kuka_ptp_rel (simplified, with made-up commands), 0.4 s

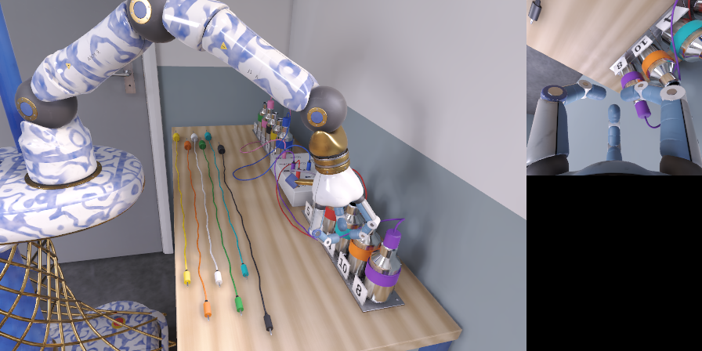R joints 29 50 -7 69 11 45 -51, 616 -346 167, 27 -12 -95, 95 22 24, 23, tips 0 -21 131, 16 9 130, -16 9 130. Torso joints 556. Base. Camera 317 -792 559, 25 85 -47, 97 -25 6

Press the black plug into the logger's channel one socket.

PTP_REL {A1 -5.60, A2 -1.84, A3 -4.59, A4 9.31, A5 -12.13, A6 0.22, A7 -6.94}
GRIP(28.2)
SET_thumb({thumb_x 0.0, thumb_y -7.1, thumb_z 5.6})
SET_index({index_x 11.8, index_y 6.1, index_z 8.3})
SET_middle({middle_x -11.9, middle_y 6.1, middle_z 8.3})
